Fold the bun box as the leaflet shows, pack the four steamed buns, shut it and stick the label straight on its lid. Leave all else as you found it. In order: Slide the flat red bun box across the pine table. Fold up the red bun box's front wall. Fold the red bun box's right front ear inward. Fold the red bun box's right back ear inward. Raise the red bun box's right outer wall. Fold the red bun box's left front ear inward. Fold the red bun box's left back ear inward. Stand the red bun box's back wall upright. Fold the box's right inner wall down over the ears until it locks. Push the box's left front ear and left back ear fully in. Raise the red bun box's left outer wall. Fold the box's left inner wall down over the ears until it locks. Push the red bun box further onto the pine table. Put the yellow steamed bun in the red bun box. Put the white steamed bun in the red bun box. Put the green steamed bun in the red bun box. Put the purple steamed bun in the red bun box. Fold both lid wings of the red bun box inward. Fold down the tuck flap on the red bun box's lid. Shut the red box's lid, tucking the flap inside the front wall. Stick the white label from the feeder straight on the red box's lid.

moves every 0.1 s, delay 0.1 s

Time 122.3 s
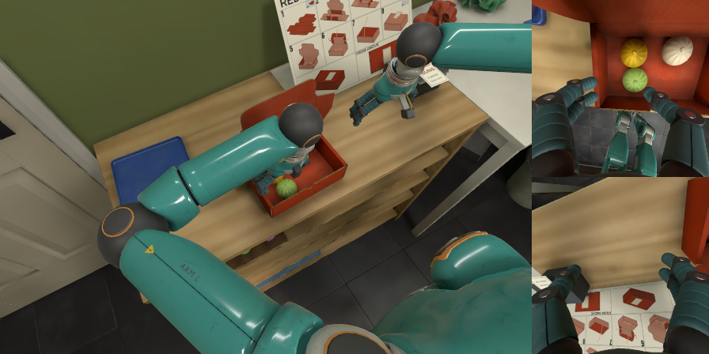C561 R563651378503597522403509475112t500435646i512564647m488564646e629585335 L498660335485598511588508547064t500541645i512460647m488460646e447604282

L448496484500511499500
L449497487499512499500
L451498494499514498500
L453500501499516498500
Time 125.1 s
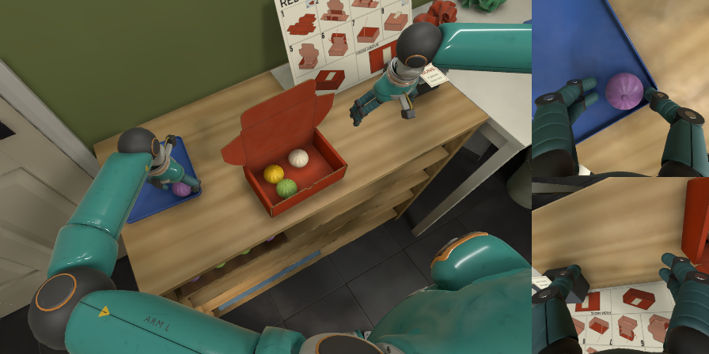C561 R563651377503597522403509475112t500435646i512564647m488564646e629585335 L437680343503599515598500478063t500541645i512460647m488461646e437601261

Lt500495500i500505500
Lt500495500i500505500m500505500
Lt500495500i500505500
Lt500495500i500505500
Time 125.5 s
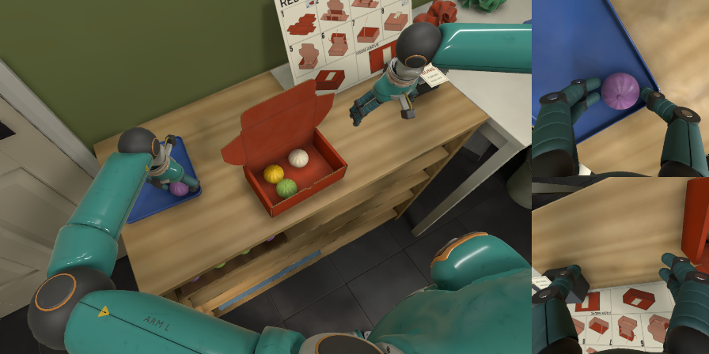C561 R563651377503597522403509475112t500435646i512564647m488564646e629585335 L436680343502599515598501478053t500535645i512466647m488463646e437601261

L501502499t500496500i500505500
Lt500501500i500499500
Li500499500m500500501
Lt500497499i500503499m500502500
Lt500493499i500506499m500504500
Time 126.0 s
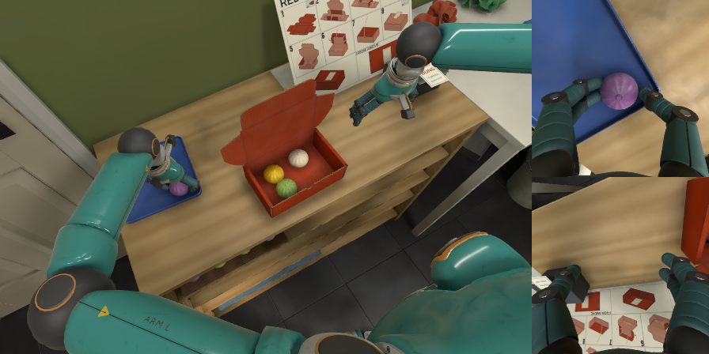C561 R563651377503597522403509475112t500435646i512564647m488564646e629585335 L436680343503599516597501478051t500534645i512467647m488464646e437601261

hold
hold
Li500506499m500505500
Li500507499
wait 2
R503496502501492499500t500504501i500498501m500497501 L501487499
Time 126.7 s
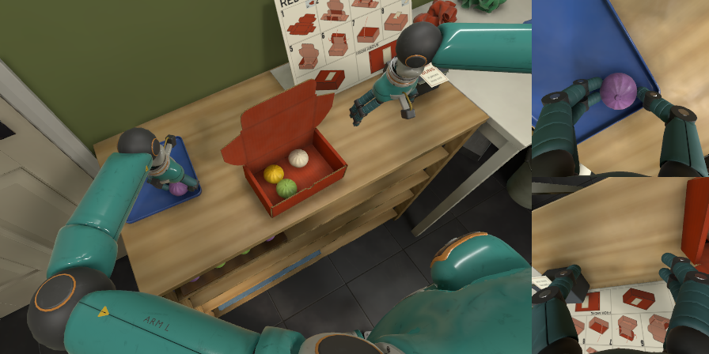C561 R563651377503597522403509475112t500435646i512564647m488564646e629585335 L436680343503599516597501478046t500530645i512468647m488465646e437601261

R505491504502485499500t500512502i500492502m500491502 L502473499500499499500
R506488505503482499500t500505500i500496500m500495500 L504467498500498499500t500495500m500503500
R506490505502481498500i500494499m500497499 L509473494500496499500t500496500i500503500m500503500
R507491505502481498500t500498499i500499499m500498499 L519478487500491499500t500496500i500503500m500503500
